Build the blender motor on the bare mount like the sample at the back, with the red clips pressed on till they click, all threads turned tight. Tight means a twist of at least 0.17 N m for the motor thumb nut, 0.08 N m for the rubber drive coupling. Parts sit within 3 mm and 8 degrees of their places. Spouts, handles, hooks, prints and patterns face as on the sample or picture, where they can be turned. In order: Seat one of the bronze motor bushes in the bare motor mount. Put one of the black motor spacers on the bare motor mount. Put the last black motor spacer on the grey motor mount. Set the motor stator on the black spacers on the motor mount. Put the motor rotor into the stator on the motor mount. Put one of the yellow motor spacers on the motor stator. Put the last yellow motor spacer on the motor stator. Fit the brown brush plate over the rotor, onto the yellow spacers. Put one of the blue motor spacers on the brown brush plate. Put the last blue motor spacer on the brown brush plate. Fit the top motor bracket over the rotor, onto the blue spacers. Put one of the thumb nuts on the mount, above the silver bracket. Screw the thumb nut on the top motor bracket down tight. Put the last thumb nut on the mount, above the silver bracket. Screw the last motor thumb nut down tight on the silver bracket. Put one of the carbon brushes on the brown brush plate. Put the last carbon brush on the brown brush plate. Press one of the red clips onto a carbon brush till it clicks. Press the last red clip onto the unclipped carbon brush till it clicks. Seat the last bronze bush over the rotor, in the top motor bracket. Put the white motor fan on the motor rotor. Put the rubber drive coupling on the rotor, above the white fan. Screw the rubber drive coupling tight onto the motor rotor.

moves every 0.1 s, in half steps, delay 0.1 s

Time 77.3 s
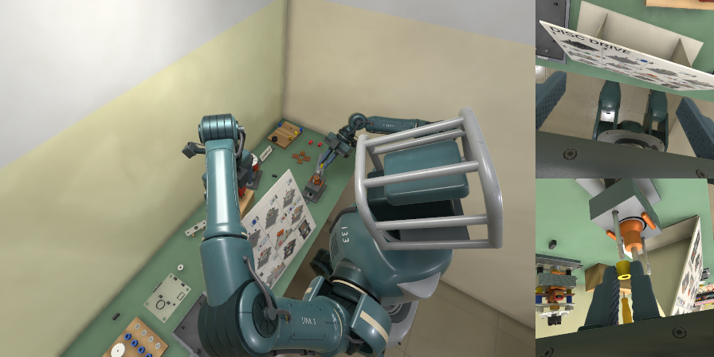C553 R554703422445574462558501419012e656660422 L478633339500600499555500583110e491591266

R500518500
R500528500
R500540500
R499548502e495504504
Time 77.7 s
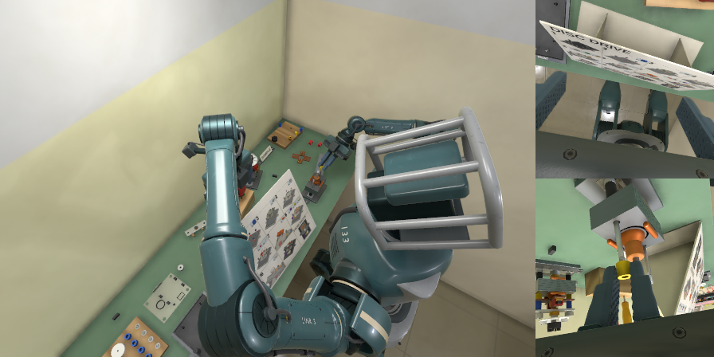C553 R554708422445574461558500419012e656660422 L478633339500600499555500584110e491591266

R500546500
R500536500
R502524501
R500512500
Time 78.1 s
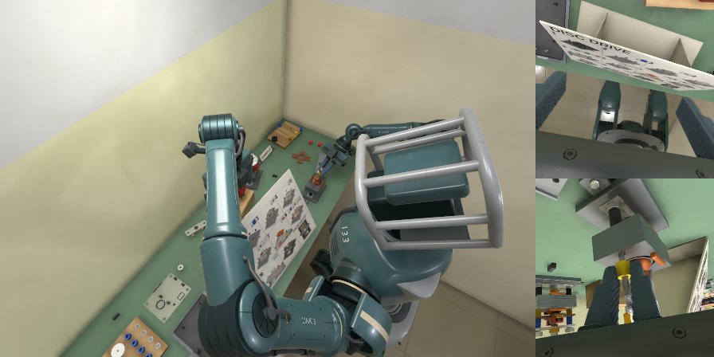C553 R554717422445574461558500419012e655660423 L478633339500600499555500584110e491591266

hold
hold
R500500500501500498510
R500500500501500498508
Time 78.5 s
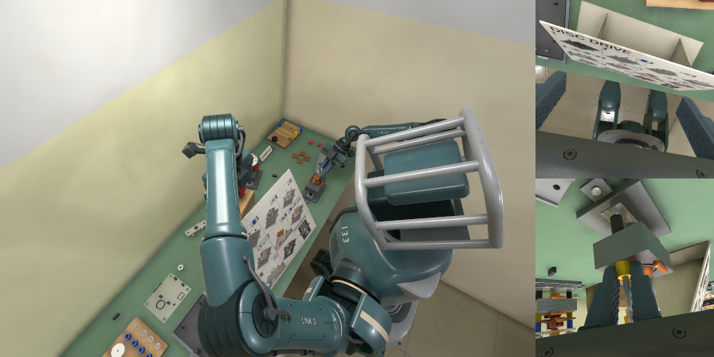C553 R554718422446575462558501419014e654660423 L478633339500600499555500584110e491591266

R500500500500500500500
hold
hold
R500490500
R500474500
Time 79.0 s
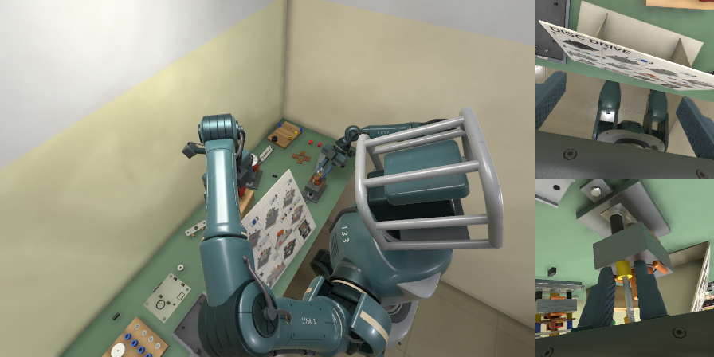C553 R554718422446575462558501419020e655660423 L478633339500600499555500584110e491591266

R500452500
R500438504500502500500
R495442520502506497500
R487456541503512495500
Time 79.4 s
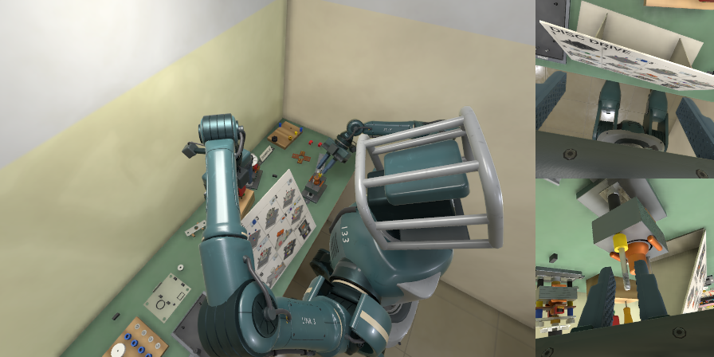C553 R554707423445575463557501418020e656660422 L478633339500600499555500584110e491591266

R477486575506522490500
R471512604508532486500
R469526616507536483500
R468530621507538483500
